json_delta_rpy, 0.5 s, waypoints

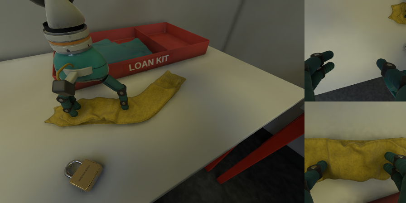R 415 -88 818, 1 1 -100, 57 82 1, 105, tips 0 -61 145, 12 61 146, -12 60 146. L 424 219 987, 15 -10 -98, -52 -85 1, 78, tips 0 48 146, 12 -47 147, -12 -47 147. Base. Head -40 45. Camera 170 -52 1047, 54 -46 -71, -64 -77 0

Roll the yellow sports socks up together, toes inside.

{"right": {"position": {"x": 3.3, "y": 6.2, "z": -2.4}, "rotation": {"roll": -0.2, "pitch": 0.2, "yaw": 0.1}, "grip": 1.00, "thumb": {"thumb_x": 0.0, "thumb_y": -12.3, "thumb_z": -1.3}, "index": {"index_x": 0.0, "index_y": 12.3, "index_z": -0.4}, "middle": {"middle_x": 0.0, "middle_y": 12.6, "middle_z": -0.4}}, "left": {"position": {"x": 0.5, "y": 0.1, "z": 0.3}, "thumb": {"thumb_x": 0.0, "thumb_y": -0.5, "thumb_z": 0.0}, "index": {"index_x": 0.0, "index_y": 0.2, "index_z": 0.0}, "middle": {"middle_x": 0.0, "middle_y": 0.1, "middle_z": 0.0}}, "base": {"forward": -0.2, "left": -0.1, "turn_left": 0.0}}
